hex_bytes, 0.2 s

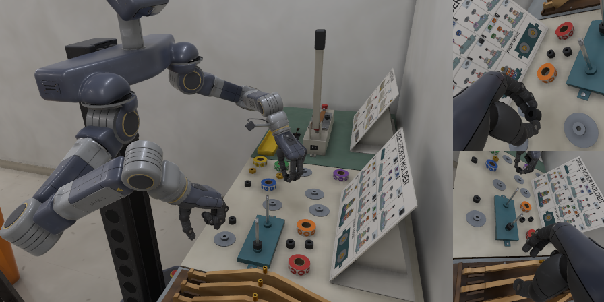R -77 489 608, 1 100 0, 79 -1 61, 44, tips 15 17 124, 24 76 125, 6 76 125, -10 40 66, -21 39 59. L 168 582 965, 0 100 1, -54 -1 84, 16, tips 15 -30 124, 24 -61 125, 6 -61 125, -10 -41 57, -21 -41 52. Base. Camera 697, -2 45 89, 100 5 0

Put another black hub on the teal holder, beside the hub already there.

8008008008008008008A88008008008008008008008008008008008008008008009FA71A73D800800800FBF8007F97F37FB80D7F68008008008087F37F8800800800800800800
